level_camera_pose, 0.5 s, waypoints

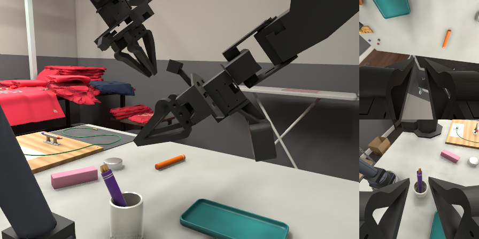R -40 98 351, -76 64 11, 16 1 99, 32. L -56 12 528, 58 79 20, -64 29 72, 16. Camera 256, 1 20 98, 100 -3 0
R490525338424564511516501599032 L486503382558579520436529572016

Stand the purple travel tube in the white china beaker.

R496511337423563511515501599032 L486503382558579520437529572016
